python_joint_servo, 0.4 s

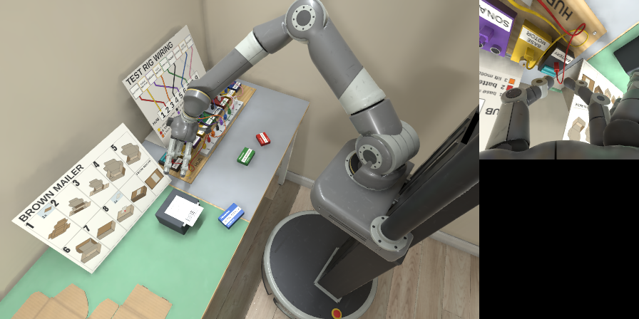R joints 16 56 43 96 -44 25 -105, 690 255 905, 25 40 -88, -75 65 8, 17, tips 0 -22 176, 30 124 157, 0 19 178, -30 124 158. Torso joints 814. Base. Camera 64 595 1777, 37 -44 -82, -76 -65 0
arm.servo_j([0.287, 0.985, 0.755, 1.675, -0.770, 0.430, -1.839])
arm.gripper.move(0.017)
arm.move_thumb(0.000, -0.022, 0.176)
arm.move_index(0.030, 0.124, 0.157)
arm.move_middle(0.000, 0.019, 0.178)
arm.move_ring(-0.030, 0.124, 0.158)
torso.move(0.814)
base.move(0.000, 0.000, 0.000)

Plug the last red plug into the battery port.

arm.servo_j([0.245, 0.776, 0.751, 1.704, -0.758, 0.796, -1.862])
arm.gripper.move(0.016)
arm.move_thumb(0.000, -0.021, 0.176)
arm.move_index(0.030, 0.124, 0.158)
arm.move_middle(0.000, 0.018, 0.178)
arm.move_ring(-0.030, 0.125, 0.157)
